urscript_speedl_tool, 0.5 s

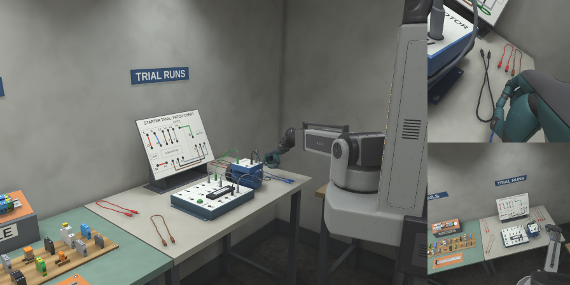R 294 607 1715, -8 99 -7, -67 0 74, 0, tips 17 41 103, 21 51 102, 7 32 77, -8 29 70, -16 30 60. Base. Camera 667, 0 26 97, 100 1 0

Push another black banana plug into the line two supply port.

speedl(in_tool([0.086, 0.151, -0.014, -0.11, 0.41, 0.37]), a=5)
rq_move(248)
set_thumb([-0.001, -0.021, 0.005])
set_index([-0.004, 0.023, 0.008])
set_middle([-0.002, 0.007, 0.016])
set_ring([-0.001, 0.003, 0.013])
set_little([-0.003, 0.003, 0.014])
set_base([0.000, 0.000, 0.000])
